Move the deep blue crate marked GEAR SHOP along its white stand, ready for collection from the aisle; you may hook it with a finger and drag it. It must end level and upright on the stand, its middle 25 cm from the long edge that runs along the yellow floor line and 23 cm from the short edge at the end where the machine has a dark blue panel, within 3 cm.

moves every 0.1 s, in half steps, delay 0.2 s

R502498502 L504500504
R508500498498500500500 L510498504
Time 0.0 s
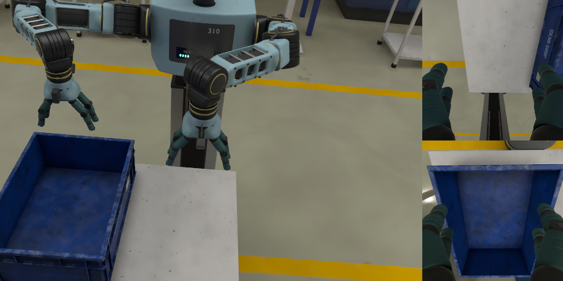C541 R422671459500600500600500498112t519434631i519566631m481566631r481434631e384628525 L510660419500600500400500502112t519566631i519434631m481434631r481566631e557616478

R516502492496500498500 L520498504
R534508477492498496500 L542498501
R553514463488496494500 L568500501
R571522447484494492500 L594500500
R585526436480494490500 L612500500
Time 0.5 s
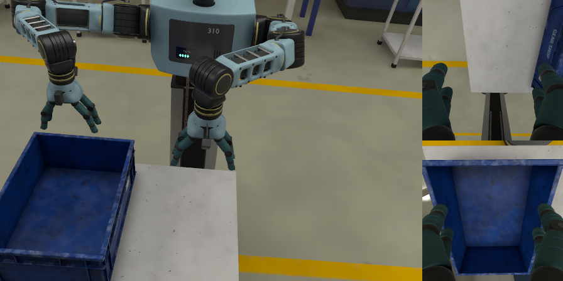C541 R428673454502600495600498499112t519434631i519566631m481566631r481434631e385627522 L517659419500600500400500502112t519566631i519434631m481434631r481566631e564616478

R591528430478494488500 L620500500
R593528430478494486500 L622498500
R593528430476492486500 L622498500
R593530428476492486500e539498441 L622498500
R591528432476492486500 L622500500
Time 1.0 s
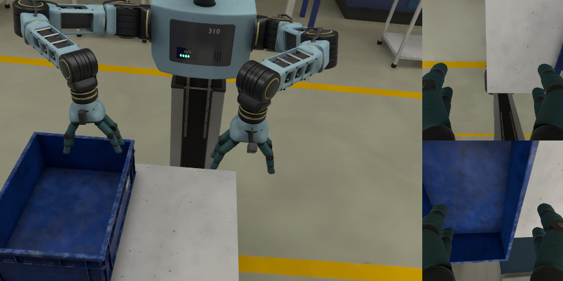C541 R446679440510598482599490504112t519434631i519566631m481566631r481434631e391626509 L541660418500600499400500502112t519566631i519434631m481434631r481566631e585615480

R583526436478494488500 L624500500
R567520451482496490500 L618500500
R549514463486496492500 L608498500
R528508479 L584498502e532500517
L560498503
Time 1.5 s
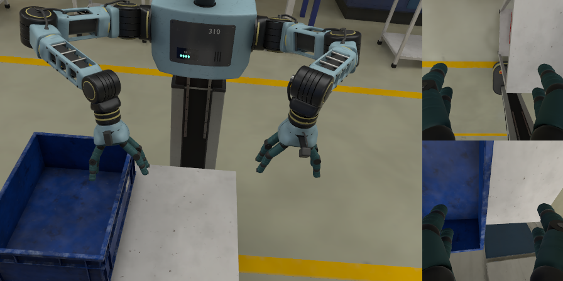C541 R463684427519594470598484511112t519434631i519566631m481566631r481434631e399627499 L567660417499600500400499502112t519566631i519434631m481434631r481566631e600617486

R502500500 L534498503
hold
hold
L500500502
hold
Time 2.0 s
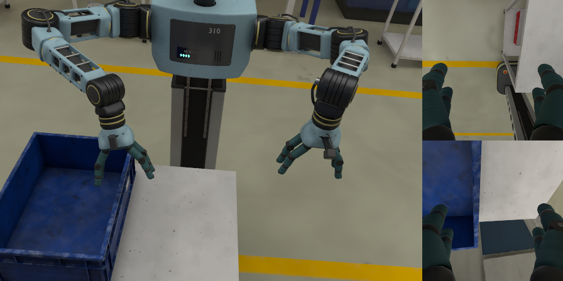C541 R464685425520593468598483511112t519434631i519566631m481566631r481434631e400627498 L575660417500600500400500502112t519566631i519434631m481434631r481566631e603617488

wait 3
R500498504 L500498504
hold
hold
R500500504 L500498504
R500510502
R502526502
R504554502
R506576502
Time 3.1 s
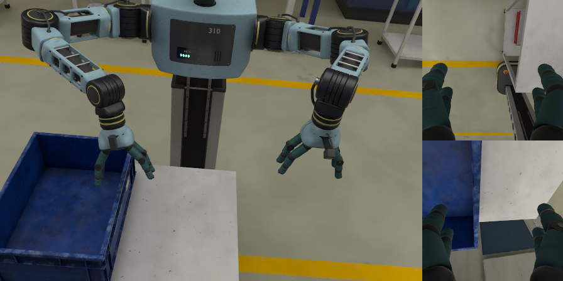C541 R464688426520593468598483511112t519434631i519566631m481566631r481434631e400628498 L575659418500600500400500502112t519566631i519434631m481434631r481566631e603617488

R510590502498500498500
R514588502
R528566501
R544538501e533510469
R556516501 L500498504
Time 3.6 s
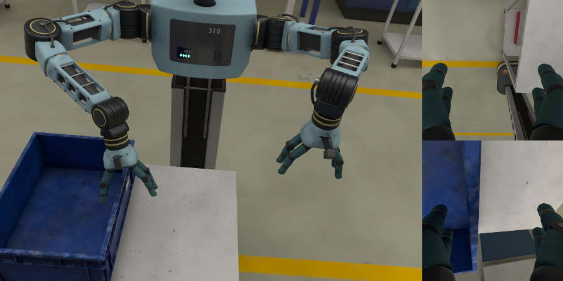C541 R467704425520593468598482512112t519434631i519566631m481566631r481434631e402634495 L575660418500600500400500502112t519566631i519434631m481434631r481566631e603617488

R564504501
R576500503
R592498502
R602498502r500502501 L502500502
R608498500
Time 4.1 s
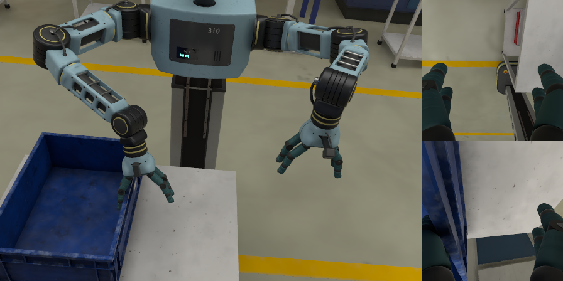C541 R481706425520592468598482512112t519433631i519566631m481566631r481432630e412635488 L574659418500600500400500502112t519566631i519434631m481434631r481566631e603617488

R608498502r500503501e583498460
R608498502t500502501e585502464
R608498502r500504502e591502468
R608498502e590510474
R608498504e596510478
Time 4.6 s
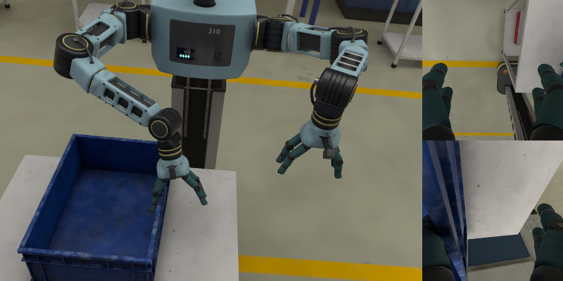C541 R506706425520593468598483511112t519434631i519566631m481566631r481433631e429635480 L575659418500600500400500502112t519566631i519434631m481434631r481566631e603617488

R608498502
R606498502r500504501
R600498502
R580498505
R558496505
